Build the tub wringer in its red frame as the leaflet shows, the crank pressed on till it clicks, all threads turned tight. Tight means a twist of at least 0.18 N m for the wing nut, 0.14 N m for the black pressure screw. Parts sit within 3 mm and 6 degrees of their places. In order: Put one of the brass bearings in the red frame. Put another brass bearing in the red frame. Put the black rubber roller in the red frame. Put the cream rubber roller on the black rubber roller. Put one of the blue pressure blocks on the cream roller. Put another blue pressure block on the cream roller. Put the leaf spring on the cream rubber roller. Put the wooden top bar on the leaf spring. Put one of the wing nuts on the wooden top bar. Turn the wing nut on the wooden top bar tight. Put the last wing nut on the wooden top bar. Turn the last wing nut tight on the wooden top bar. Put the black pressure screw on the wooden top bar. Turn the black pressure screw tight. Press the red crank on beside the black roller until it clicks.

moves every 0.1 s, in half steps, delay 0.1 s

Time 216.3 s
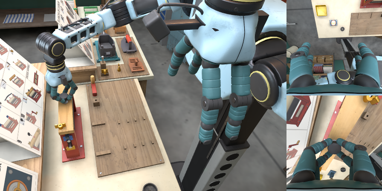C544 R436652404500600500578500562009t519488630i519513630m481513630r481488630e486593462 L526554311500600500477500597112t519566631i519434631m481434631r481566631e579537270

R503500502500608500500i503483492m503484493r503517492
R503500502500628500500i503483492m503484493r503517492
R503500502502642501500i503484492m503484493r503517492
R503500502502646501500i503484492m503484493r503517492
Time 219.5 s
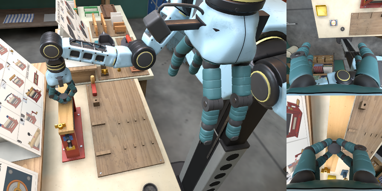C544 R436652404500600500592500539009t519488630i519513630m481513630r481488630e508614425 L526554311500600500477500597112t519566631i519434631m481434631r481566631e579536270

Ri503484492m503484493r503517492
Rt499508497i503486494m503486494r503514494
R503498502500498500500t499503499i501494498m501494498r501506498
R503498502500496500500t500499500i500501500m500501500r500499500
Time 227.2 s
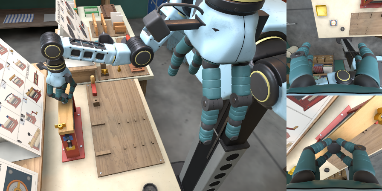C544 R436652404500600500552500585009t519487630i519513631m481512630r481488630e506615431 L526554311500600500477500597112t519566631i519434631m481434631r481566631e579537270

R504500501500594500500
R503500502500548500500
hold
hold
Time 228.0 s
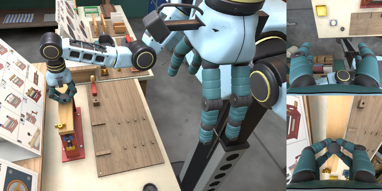C544 R437652404500600501592500539010t519487630i519513631m481512630r481487630e508614425 L526554311500600500477500597112t519566631i519434631m481434631r481566631e579537270

R502498501499468502500t500497500i500503500m500503500r500497500
R502500501499432502500t500496500i500504500m500505500r500496500
R502500501499394502500
R502500501500368500500i500502500
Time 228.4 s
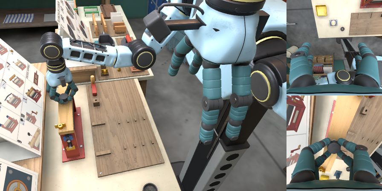C544 R437652404499600500573500569019t520483630i519518631m481516630r481483631e507615428 L526554311500600500477500597112t519566631i519434631m481434631r481566631e579537270

R500498503500358500500t499499500
R502498504500356500500t499500500
R502498504498356499500i500500499
R502498504498356499500t500501500i500499499
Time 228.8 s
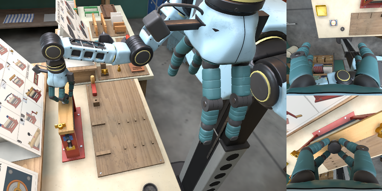C544 R437652404499600501505499600020t519482630i519519631m481517630r481482630e505615433 L526554311500600500477500597112t519566631i519434631m481434631r481566631e579537270

R500498503498356499500
R500500503498356499500i500499500e474488545
R502500501498356499500
R502500504498356499500
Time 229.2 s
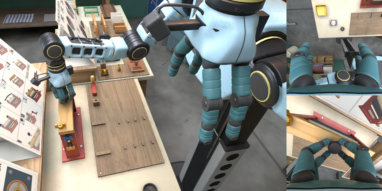C544 R437652404499600500426499568019t519483630i519518630m481518630r481482630e502614441 L526554311500600500477500597112t519566631i519434631m481434631r481566631e579537270

R502498504498356499500
R500498503498356499500m500499500
R502498501498356499500
R502498501498358499500
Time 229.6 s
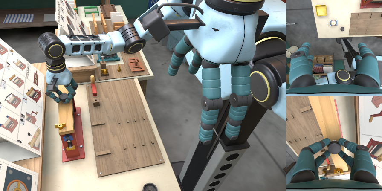C544 R437652404500600500401500486019t519483630i519518631m481518630r481482630e498611448 L526554311500600500477500597112t519566631i519434631m481434631r481566631e579537270

R502498501498358499500
R502498504498356499500
R502500504500356500500
R503500502500356500500
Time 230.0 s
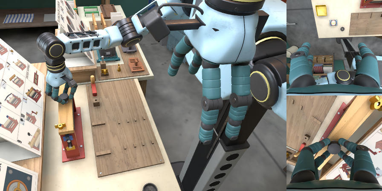C544 R436652404500600500447500415019t519483630i519518631m481517630r481482631e495607453 L526554311500600500477500597112t519566631i519434631m481434631r481566631e579537270

R502500501500356500500
R502498501501356498500
R502498501501356498500
R502498504500356500500
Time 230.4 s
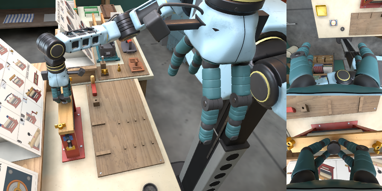C544 R437652404500600501541501409019t519483630i519518631m481517630r481482631e491602457 L526554311500600500477500597112t519566631i519434631m481434631r481566631e579537270

R500498503498356499500
R502498504498356499500
R502498501500356500500
R502498501500356500500
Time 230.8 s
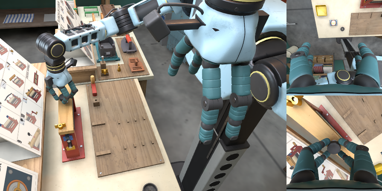C544 R437652404500600501593500463019t519483630i519518631m481517630r481482631e489600459 L526554311500600500477500597112t519566631i519434631m481434631r481566631e579537270

R502498501500356500500
R502498501500356500500
R503498502500364500500
R503498502499406502500
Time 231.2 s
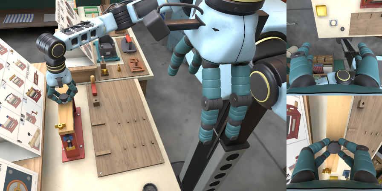C544 R436652404500600501588500548019t519483630i519518631m481517630r481482631e488596461 L526554311500600500477500597112t519566631i519434631m481434631r481566631e579537270

R503500502498452499500t500499500i500502500m500501500r500499500
hold
R502498501500496500500
R502498501
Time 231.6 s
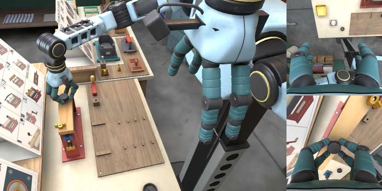C544 R437652404500600500569500573021t519482630i519519631m481518630r481481631e487595462 L526554311500600500477500597112t519566631i519434631m481434631r481566631e579537270

hold
Rt500502501i500496500m500497501r500504500
R503500502500502500500
R502498501500504500500t500503501
R502498501500508500500t500499500i500496500m500496500r500504500
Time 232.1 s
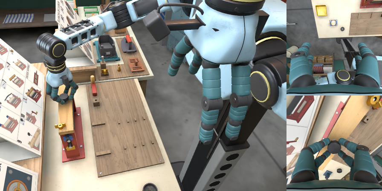C544 R437652404499600501569500573019t519483631i519518631m481516631r481483631e487595462 L526554311500600500477500597112t519566631i519434631m481434631r481566631e579537270

R502498501500514500500i500501500m500495500r500504500
R503500502500532500500m500501500
R502500501500554500500t500506499i500494498m500494498r500505498e501500498
R502500501500586500500t500510497i500487496m500488495r500510496
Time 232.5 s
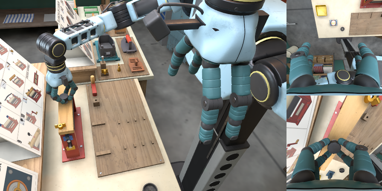C544 R437652404500600501575500566019t519482631i519517631m481514631r481486631e487595461 L526554311500600500477500597112t519566631i519434631m481434631r481566631e579537270

R500500503500614500500t500512496i500484494m500484493r500513494
R502500504499632502500t499511496i500483493m500485493r500514494
R502498504499640502500t499512495i500482492m500485493r500515493
R502498504500642500500m500487494
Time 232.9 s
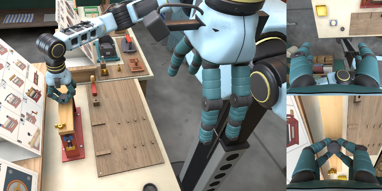C544 R436652403500600501600500500013t519485630i519515630m481510630r481489630e488597460 L526554311500600500477500597112t519566631i519434631m481434631r481566631e579537270

R502498504500642500500
R502498504500640500500
R505498504500640500500
R505498504500642500500
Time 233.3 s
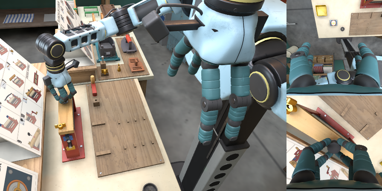C544 R436653403500600501573500432013t519485630i519515630m481510630r481489630e490600459 L526554311500600500477500597112t519566631i519434631m481434631r481566631e579537270

R505498504500642500500
R506498502500642500500
R506498502500640500500
R506498502500640500500
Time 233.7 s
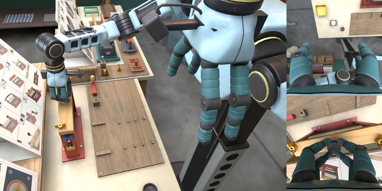C544 R436653404501600500485500401013t519485630i519515630m481510630r481489630e493605455 L526554311500600500477500597112t519566631i519434631m481434631r481566631e579537270

R506498502500640500500
R507498500500642500500
R506498499500642500500
R506498499500642500500
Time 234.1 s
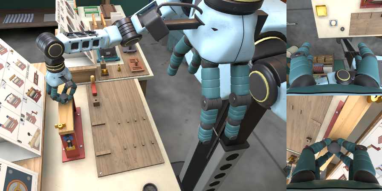C544 R436653404501600500416501446013t519486630i519515630m481510630r481489629e496609451 L526554311500600500477500597112t519566631i519434631m481434631r481566631e579537270

R506498499500640500500
R504498498502640501500
R504498498502640501500
R504498498502642501500
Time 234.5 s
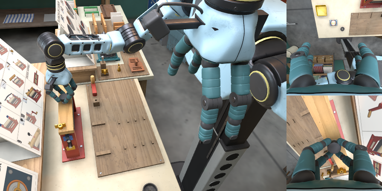C544 R436653404501600499402501518013t519486630i519515630m481510630r481489629e498611447 L526554311500600500477500597112t519566631i519434631m481434631r481566631e579537270

R504498498500642500500
R501498498499642502500e519510464
R501498498500640500500
R501498498502640501500
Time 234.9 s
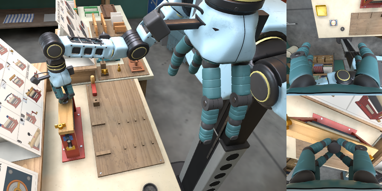C544 R437653404500600499460501591013t519486630i519515630m481510630r481490629e503615439 L526554311500600500477500597112t519566631i519434631m481434631r481566631e579537270

R501498498502640501500
R500498500502642501500
R502498501502642501500
R502498501502640501500e514496458
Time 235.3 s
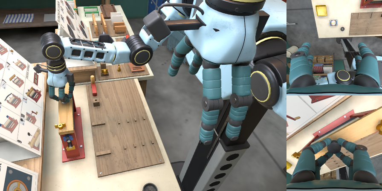C544 R437653404500600500533500595013t519486630i519515630m481510630r481490629e505615433 L526554311500600500477500597112t519566631i519434631m481434631r481566631e579537270

R502498501500632500500
R500498503500594500500i500482492m500488495r500513494e510492463
hold
hold
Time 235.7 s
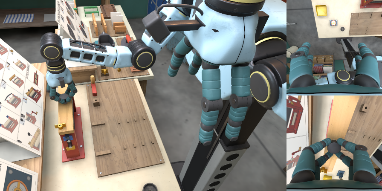C544 R437653404500600500590500545013t519486630i519515630m481510630r481490629e508615426 L526554311500600500477500597112t519566631i519434631m481434631r481566631e579536270

hold
hold
R502498504500498500500t500506498i500490497m500494498r500506498
R502498504500494500500t500499500i500499500m500499500r500501500
R502498504500484500500t500498500i500502500m500502500r500498500
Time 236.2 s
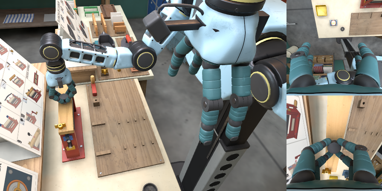C544 R437653403500600501592500539014t519485630i519515631m481510630r481489630e508614425 L526554311500600500477500597112t519566631i519434631m481434631r481566631e579536270

R502500504499470502500t500496500i500504500m500504500r500496500
R502500504499432502500
R502500504500394500500m500503500
R500500503500368500500m500502500
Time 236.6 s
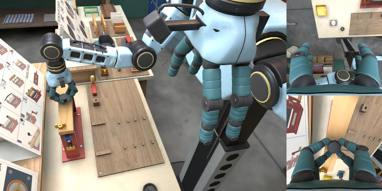C544 R437653404499600501579500562021t519481630i519519631m481514630r481485630e508615428 L526554311500600500477500597112t519566631i519434631m481434631r481566631e579536270

R500498503500358500500t500501500
R500498503498354499500i500499500e478498551
R502498504498354499500
R502500504498354499500
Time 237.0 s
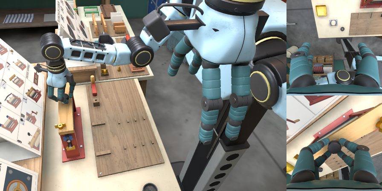C544 R437653404499600501506499600021t519482630i519519631m481516630r481485630e504615436 L526554311500600500477500597112t519566631i519434631m481434631r481566631e579537270

R500500503498356499500
R502500501498356499500m500499499
R502498501498356499500
R502498501498354499500
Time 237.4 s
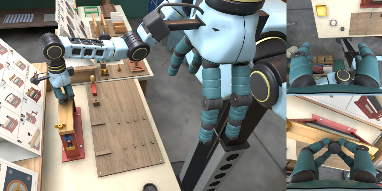C544 R437653404499600501435499576020t519482630i519518631m481516630r481485630e502614441 L526554311500600500477500597112t519566631i519434631m481434631r481566631e579537270

R502498501498356499500
R502498501498356499500m500498500
R502498501498356499500
R502500501498356499500
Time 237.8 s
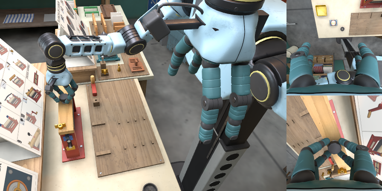C544 R436653404500600500400500498020t519482630i519518631m481516630r481484630e498611447 L526554311500600500477500597112t519566631i519434631m481434631r481566631e579537270

R502498501498356499500m500498499r500501499
R503498502500356497500m500498499
R502498501501356498500
R504500501500356500500
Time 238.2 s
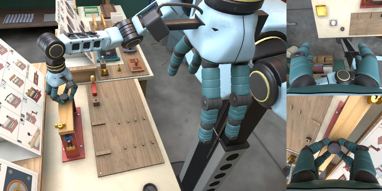C544 R436653404500600500438500422020t519482630i519518631m481515630r481484630e495608452 L526554311500600500477500597112t519566631i519434631m481434631r481566631e579537270

R504500501498356499500m500498500
R503498502498356499500r500502500
R503498502500356500500
R503498502500356500500
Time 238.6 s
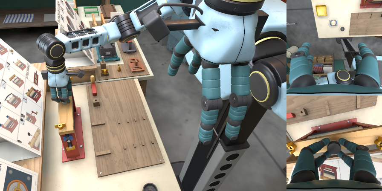C544 R436653404501600500520500402020t519482630i519518631m481515630r481483630e492604456 L526554311500600500477500597112t519566631i519434631m481434631r481566631e579537270

R503498502500356500500
R503498502500356500500r500503499
R503498502500356500500
R502498504500356500500m500500499
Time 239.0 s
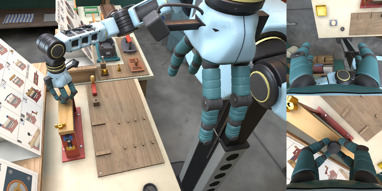C544 R437653403500600501593500463020t520482630i519518631m481514630r481484630e489599459 L526554311500600500477500597112t519566631i519434631m481434631r481566631e579537270

R502498504500356500500m500501500
R502498504500356500500
R502498504500364500500r500502499e488474509
R500500503500404500500
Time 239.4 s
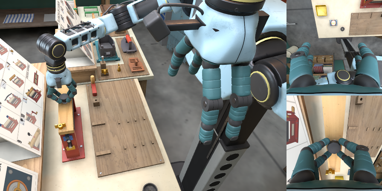C544 R437653404499600501593500538020t520482630i519518631m481514629r481485630e488596461 L526554311500600500477500597112t519566631i519434631m481434631r481566631e579537270

hold
hold
R502498504
Rr500501500
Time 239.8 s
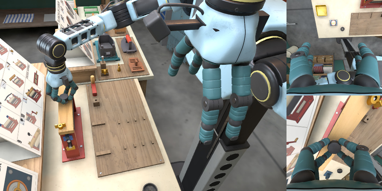C544 R437653404499600501569500572020t520482630i519518631m481515630r481486629e487594462 L526554311500600500477500597112t519566631i519434631m481434631r481566631e579536270

hold
Rt499503501i500496501m500503502r500497502
Rr500496502
R502500501500502500500t499504500i500495500m500503501
R502500501500506500500t500501500i500498499m500499500r500501500
R503500500500514500500t500505498i500491496m500491497r500509497
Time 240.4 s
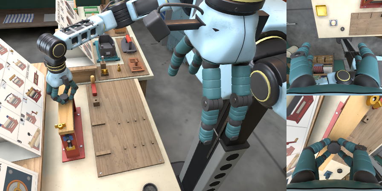C544 R436653404499600501569500572015t519484631i519516632m481518631r481482631e487594462 L526554311500600500477500597112t519566631i519434631m481434631r481566631e579536270

R503498500500532500500t500509496i500486493m500485494r500515494
R503498500500554500500t500507497i500489496m500489496r500511496
R502498501499586502500t500507497i500488495m500489496r500511496
R503498500499614502500t500508497i500486494m500487495r500512495
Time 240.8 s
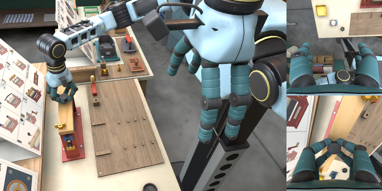C544 R436653404500600501584500554011t519486630i519514630m481514630r481485630e487595461 L526554311500600500477500597112t519566631i519434631m481434631r481566631e579537270

R503498500500634500500t499508497i500484494m500485494r500515494
R502498501500640500500t499509496i500483492m500483492r500517492
R502498501500642500500
R502498501500642500500r500517493
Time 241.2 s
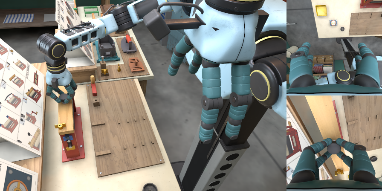C544 R437653404500600501599500489009t519488630i519512630m481513630r481486630e489598460 L526554311500600500477500597112t519566631i519434631m481434631r481566631e579536270

R502498501500642500500m500484493
R502498501500642500500
R502498501500642500500
R502498501500644500500
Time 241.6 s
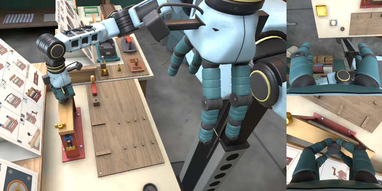C544 R436653404501600500547500412008t519488629i519512630m481513630r481486630e491602457 L526554311500600500477500597112t519566631i519434631m481434631r481566631e579536270

R503498502500644500500
R503498502500642500500
R503498502500642500500
R503496502500642500500e511518481
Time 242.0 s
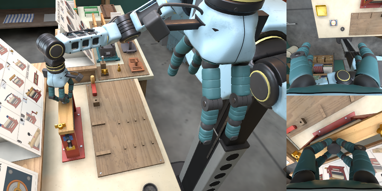C544 R436653404501600500463500407008t519488629i519512630m481513630r481486630e494606454 L526554311500600500477500597112t519566631i519434631m481434631r481566631e579536270

R503498502500642500500
R503498502500642500500
R503498502500642500500
R504498501500642500500
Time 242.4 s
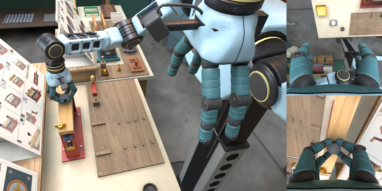C544 R436653404501600499405500468008t519488629i519512630m481513630r481486630e497610450 L526554311500600500477500597112t519566631i519434631m481434631r481566631e579537270

R504498501500642500500
R504498501500642500500
R504498501500642500500
R504498501502642501500
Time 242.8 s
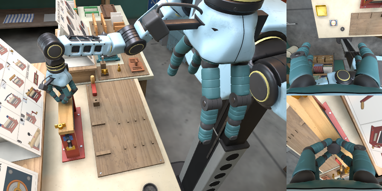C544 R436653404500600499409501542008t519488629i519512630m481513630r481486630e499612446 L526554311500600500477500597112t519566631i519434631m481434631r481566631e579537270

R504498501502642501500
R504498501502642501500e517508463
R504498501500642500500
R504498501500634500500
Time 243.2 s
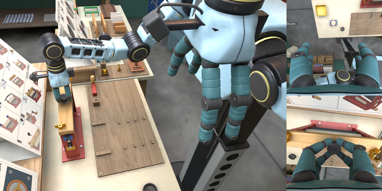C544 R436653404500600500483500599008t519488629i519512630m481513630r481486630e504615437 L526554311500600500477500597112t519566631i519434631m481434631r481566631e579537270

R504498501502594501500
R504498501502548501500
hold
hold
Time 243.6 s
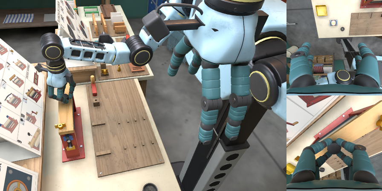C544 R436653404500600500534500594008t519488629i519512630m481513630r481487630e505615434 L526554311500600500477500597112t519566631i519434631m481434631r481566631e579537270

hold
R503496500500522500500
R503496500500548500500
R503496500500582500500
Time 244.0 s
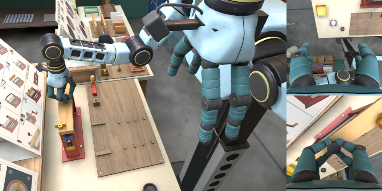C544 R436653404500600500541500591008t519488629i519512630m481513630r481487630e506615432 L526554311500600500477500597112t519566631i519434631m481434631r481566631e579537270

R504498501502600501500
R503498500502580501500i500486494r500513494
Rt499510497i500484493r500514494
R502500501500516500500
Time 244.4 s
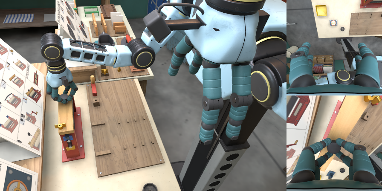C544 R437653404500600501577500564010t519486630i519512630m481511629r481489629e507615428 L527554311500600500477500597112t519566631i519434631m481434631r481566631e579537270

hold
hold
R502500501499502502500t499511496r500513494
R502500501500498500500t499507497i500490495m500491496r500508496
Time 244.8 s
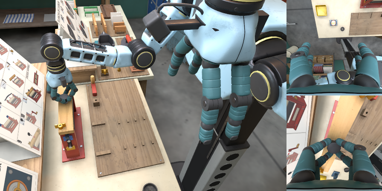C544 R437653404499600501580500560010t519486630i519512630m481511629r481489629e508615428 L526554311500600500477500597112t519566631i519434631m481434631r481566631e579537270

R502500501500490500500t499500500i500500499m500502500r500498500
R502500501498474499500t499494501i500508501m500509502r500491502
R502500501498442499500t499493501i500509501m500510502r500490502e489500524
R502500501500408500500t500493501i500508502m500509502r500490502
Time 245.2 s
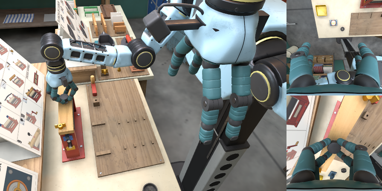C544 R437653404500600500570500572020t518481631i519518630m481517631r481483631e507615429 L526554311500600500477500597112t519566631i519434631m481434631r481566631e579537270

R502498504500386500500i500506501m500505501r500494501
R502498504497376500500t500499500i500502501m500502500r500498500
R502498504498374499500t500501500i500499500r500501500
R500498503498374499500m500499500
